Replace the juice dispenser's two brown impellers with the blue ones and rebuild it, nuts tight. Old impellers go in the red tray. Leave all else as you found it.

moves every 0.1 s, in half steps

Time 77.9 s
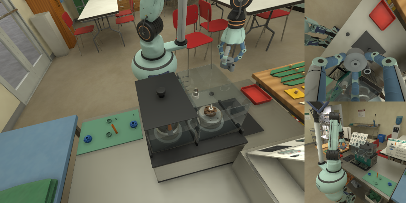C545 R573605409499600499541500409052t500467646i530517646m471517646e513493446

R534608559
R532608559
R532608559
R532612559
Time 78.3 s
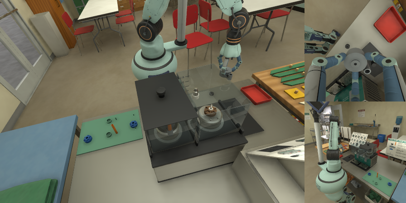C545 R581631424499600500541500409052t500467646i530517646m471517646e529502443

R531610555
R530610551
R527610546
R516598531
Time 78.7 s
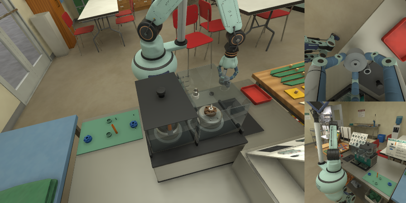C545 R588655436499600500542500409052t500467646i530517646m471517646e546516443

R509578517
R505552505
R500532500
R500514498
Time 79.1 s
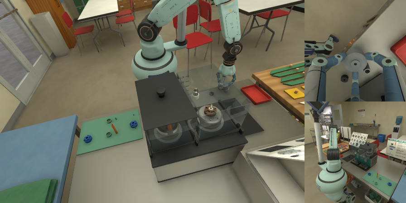C545 R589668438500600500542500409052t500467646i530517646m471517646e554525442

hold
R500500500
hold
Rt500511497i484492495m515492495
Rt500504499i495497499m505497499
R500502500t500499500i501500500m499500500
Rt500497500i503501500m497501500
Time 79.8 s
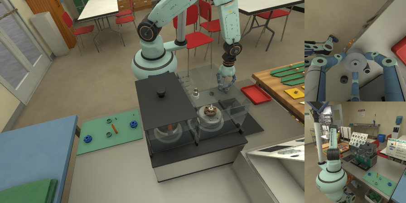C545 R589668438500600500541500409055t500465646i531518647m469518646e554525441

R500496500t500495500i504502500m496502500
R500476500i503502500m497502500
R498454498
R491432483
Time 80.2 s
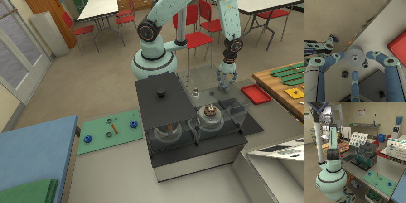C545 R589661437500600500542500409063t500461646i534520647m466519646e551521442

R482418469t500499500m499501500
R474406452
R468404441
R465402437i501500500
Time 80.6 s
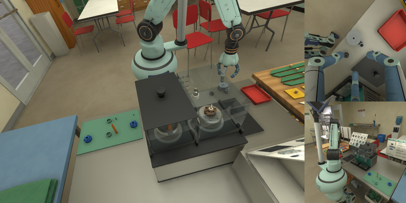C545 R583641426501600500542500409064t500460646i534520647m465520646e536508441

R465402437
R465402437
R465400435
R465402435
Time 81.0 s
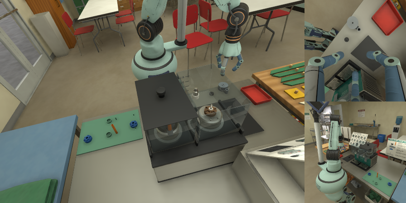C545 R576622414501600500542500409064t500460646i535520647m465520646e520498443

R465400435
R467402435
R467400435
R465402435
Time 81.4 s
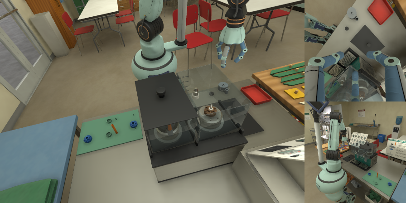C545 R568597398501600500542500409064t500460646i535520647m465520646e508492445

R465408435
R462432428
R457458415
R450484402
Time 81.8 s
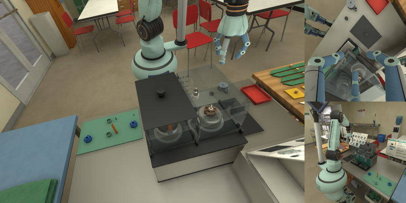C545 R558584381501600500542500409064t500460646i535520647m465520646e503491444

R445498397
R442500393
R444500391
R444502393
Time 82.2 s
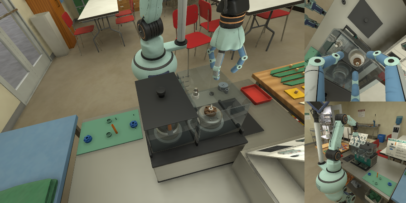C545 R546583358501600501542500409064t500460646i535520647m465520646e504497433

R446506399
R458518421
R471536445
R486566472
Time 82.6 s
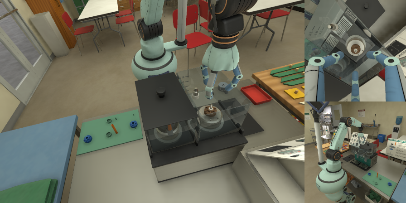C545 R537589342501600500542500409064t500460646i535520647m465520646e504504421

R496592489
R502596498
R502586500
R500564500
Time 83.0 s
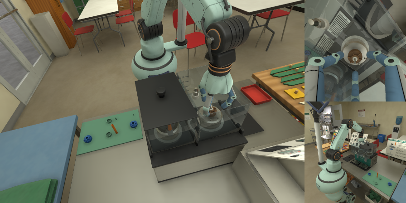C545 R537609342500600500542500409064t500460646i535520647m465520646e506509415

R500544500
R500524502
hold
hold
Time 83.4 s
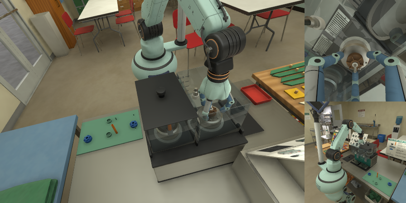C545 R537613342500600500542500409064t500460646i535520647m465520646e507511414

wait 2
Rt500505500i495498500m504498500
hold
Ri495498500m504498500
Rt500504500i496497500m504498500
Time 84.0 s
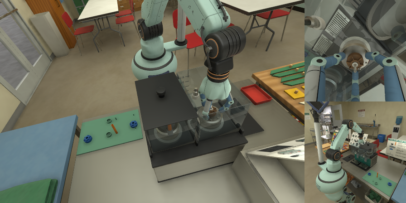C545 R537613342500600500542500409056t500465646i531518647m469518646e507511414

Rt500504500i496497500m504498500
Rt500504500i496497500m504498500
Rt500504500i496498500m504498500
Rt500504500i496498500m503498500
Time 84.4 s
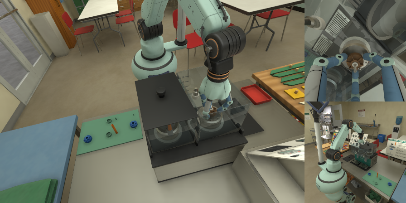C545 R537613342500600500542500409045t500469646i526515647m473516646e507511414

Rt500504500i496498500m503497500
Rt500504500i496498500m503498500
Rt500499500i498499500m501499500
Rt500503499i495497498m505497499
Rt500508497i490494495m510494496
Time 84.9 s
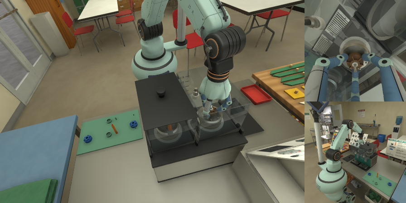C545 R537613342500600500542500409040t500472647i523513647m475514647e507511414

Rt500512496i486492494m514492494
R500488500
R500466500
R500444500
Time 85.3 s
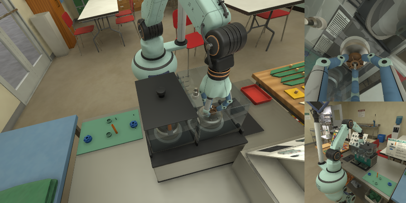C545 R537610342500600500542500409037t500473646i522513646m476513646e507510415

R500426502
R505408503
R512392508
R524402520
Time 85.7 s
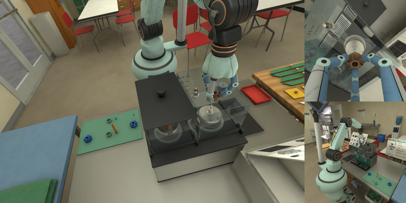C545 R539590342500600499542499409037t500473646i522513646m476513646e505505420

R541428531
R563460543
R584484557
R592502566
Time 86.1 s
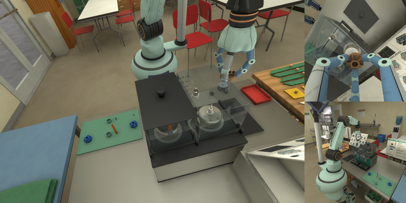C545 R552579352500600499542499409037t500473646i522513646m476513646e508501426

R588516564
R585536561
R583558559i488492495m513493495
R580572556
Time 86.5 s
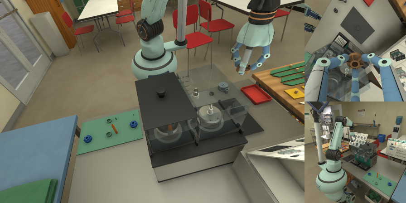C545 R571587366500600500542500409037t500473646i522513646m477513646e516502430

R578576554
R578580554
R575582553
R575584553
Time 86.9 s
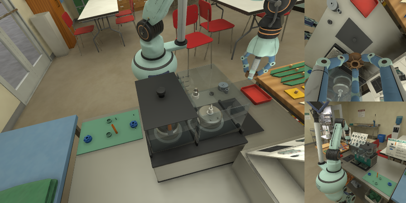C545 R586602376499600500542500409037t500473646i522513646m477514646e526508429

R575584553
R575584553
R573584551
R573584551
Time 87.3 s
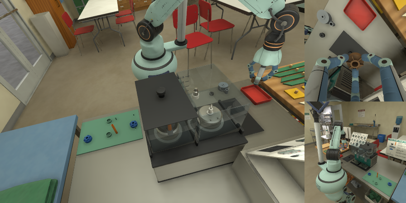C545 R604624389499600500542500409037t500473646i522513646m477514646e540518429

R573586551
R573588551
R571590549
R566590544
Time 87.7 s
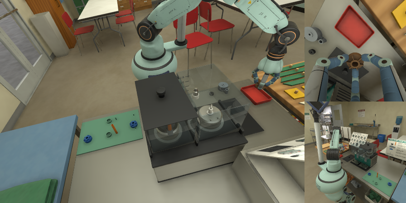C545 R620643401499600500541500409037t500473646i522513646m477514646e554533432

R557590540
R542580528
R521564514
R507540505
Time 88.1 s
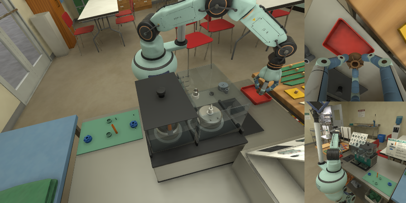C545 R629659407499600500542500409037t500473646i522513646m477514646e563548434

R502518500
hold
hold
hold
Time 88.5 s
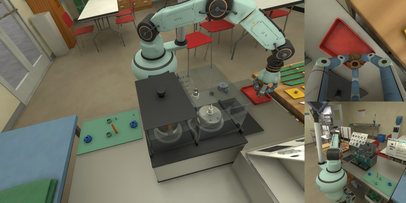C545 R630663407500600500542500409037t500473646i522513646m477514646e563550434

R498516500
R496532503
R498534502
R500528500
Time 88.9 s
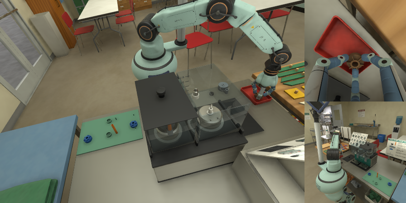C545 R629669407500600500542500409037t500473646i522513646m477514646e564553433

R500524500
R500518500
R500508500
hold
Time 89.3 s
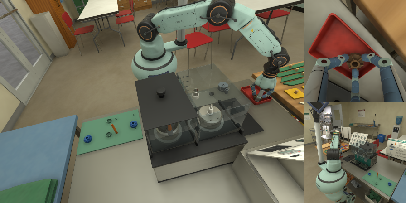C545 R629672407500600500542500409037t500473646i522513646m477514646e565556433

R500500500
hold
Rt500508497i491494496m509494496
Rt500503499i497498499m503498499
R500502500t500499500i501501500m499501500
Rt500497500i503502500m497502500
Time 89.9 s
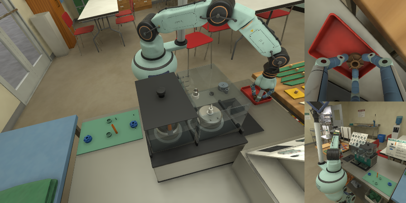C545 R629672407500600500542500409040t500472646i524514647m475514646e565556433

R500496500t500496500i503502500m497502500
R500476500
R498454500i503501500
R482440501500498500500t500499500i502501500m499500500
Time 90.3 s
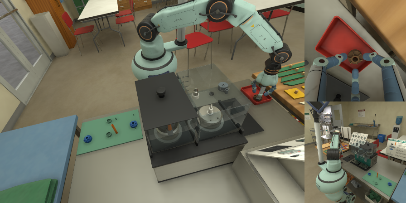C545 R629665408500600500542500409047t500468646i527515647m473516646e564552433

R462434501500496500500m499500500
R429440502500496500500
R398452501502496502500
R382460503502494502500
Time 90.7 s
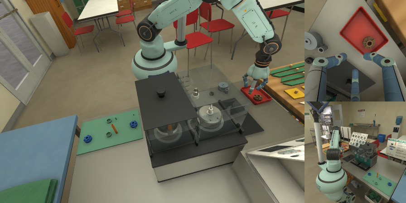C545 R611653408501600500545500411048t500468646i528516647m472516646e554533433

R380464503500494502500
R380466503500496502500
R380466503500496502500
R378466501500494502500
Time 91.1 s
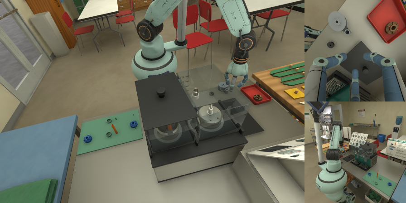C545 R585645409501600500548499412048t500468646i528516647m472516646e539515432

R380468501500494502500
R380468503501496504500
R380470503501496504500
R378478501500494502500
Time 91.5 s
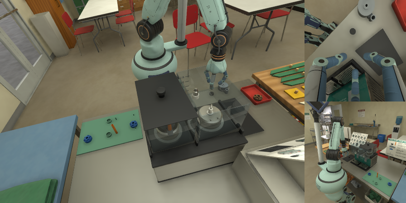C545 R559638409501600500552499414048t500468646i528516647m472516646e522502435

R378488499500494502500
R378498491
R377506483500496502500
R377508477500494502500
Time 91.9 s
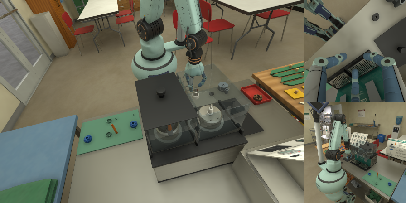C545 R532638407501600500555499416048t500468646i528516647m472516646e508496435

R379508473500494502500
R376508471500496502500
R378508471501496504500
R378508471501494504500
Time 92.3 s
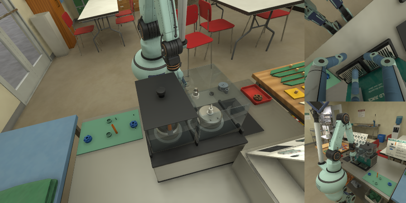C545 R505640402501600501558500419048t500468646i528516647m472516646e497495432

R376508469498494502500
R376508471498496502500
R376508471500496502500
R378508469500494502500
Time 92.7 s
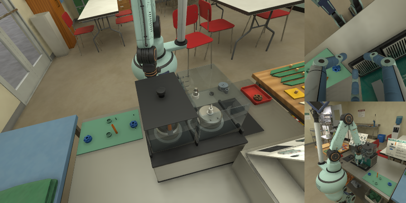C545 R479641396502600501561499421048t500468646i528516647m472516646e485497428

R377508465
R383508455499496504500
R392510446499494504500
R405522439498494502500
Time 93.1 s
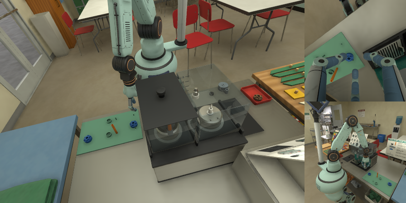C545 R455643386501600500564500423048t500468646i528516647m472516646e473501422

R428536443500496502500
R453564458500496502500
R475584474498494502500
R489578488
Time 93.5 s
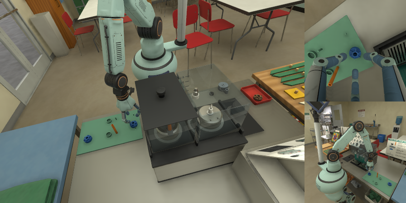C545 R446658378501600501567500426048t500468646i528516647m472516646e464513410

R497556496
R500530500
R500510500
R500502500500498500500
